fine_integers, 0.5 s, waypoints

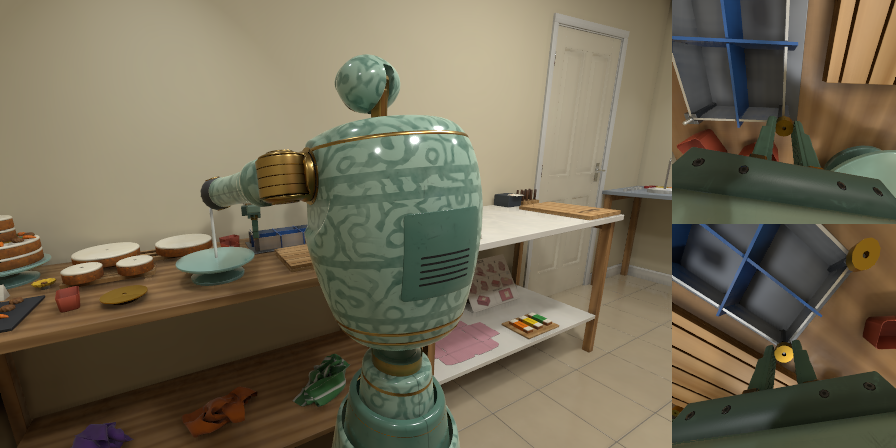R 621 -67 921, 1 1 -100, 75 -66 0, 24. L 619 216 923, 0 0 -100, -98 18 0, 22. Base. Camera -572 416 1222, 89 -40 -22, -42 -91 -3
62101,-6719,92092,-28546,-12902,-164,2356,61901,21615,92317,20076,-24159,-93,2242,0,0,0

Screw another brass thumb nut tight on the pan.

62107,-6829,92137,-30910,4576,50,27,62023,21533,92451,3893,-31134,-32,0,-1,6,0
